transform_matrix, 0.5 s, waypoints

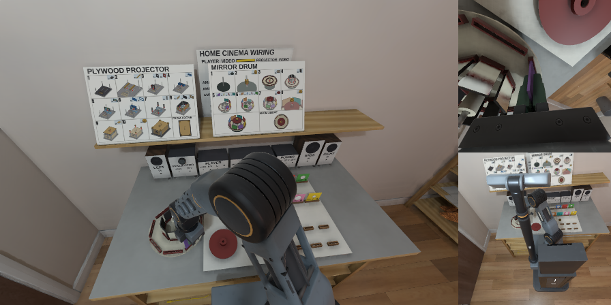R 334 266 93, -2 2 -100, -72 -69 0, 2. Base. Head -6 39. Camera 25 158 740, 77 -8 -63, -10 -100 0
matrix: 0.694 -0.719 -0.023 0.334 -0.719 -0.695 0.025 0.266 -0.034 -0.001 -0.999 0.093; gripper: 0.002
base: 0.000 0.000 0.000
head: -0.100 0.682

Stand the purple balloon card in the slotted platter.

matrix: 0.695 -0.719 0.001 0.333 -0.719 -0.695 0.005 0.267 -0.002 -0.004 -1.000 0.088; gripper: 0.000
